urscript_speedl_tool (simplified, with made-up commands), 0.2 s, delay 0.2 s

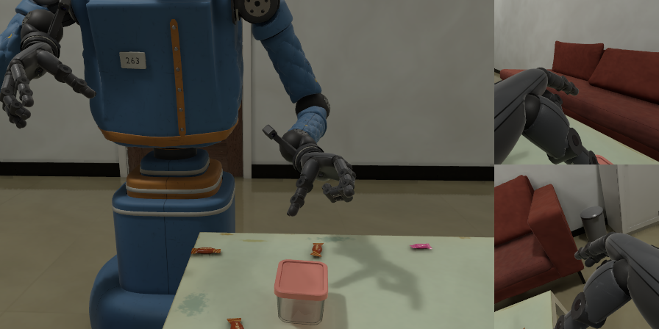R -309 87 730, 69 61 -39, -54 8 -84, 96, tips 17 -13 122, 29 106 124, 6 107 125, -18 107 121. L 125 262 707, -24 53 -81, -76 42 50, 71, tips 17 13 122, 29 -105 124, 6 -44 75, -13 -40 67. Camera 436, 0 27 96, 100 1 0

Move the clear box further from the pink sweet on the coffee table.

right: speedl(in_tool([-0.001, 0.001, -0.001, 0.00, 0.00, 0.00]), a=5)
right: rq_move(0)
right: set_thumb([0.000, 0.000, 0.000])
right: set_index([0.000, 0.000, 0.000])
right: set_middle([0.000, 0.000, 0.000])
right: set_ring([0.000, 0.000, 0.000])
left: speedl(in_tool([-0.133, 0.097, 0.018, 0.09, -0.11, -0.91]), a=5)
left: rq_move(67)
left: set_thumb([0.000, 0.000, 0.000])
left: set_index([0.000, 0.000, 0.000])
left: set_middle([0.000, 0.000, 0.000])
left: set_ring([0.000, 0.000, 0.000])
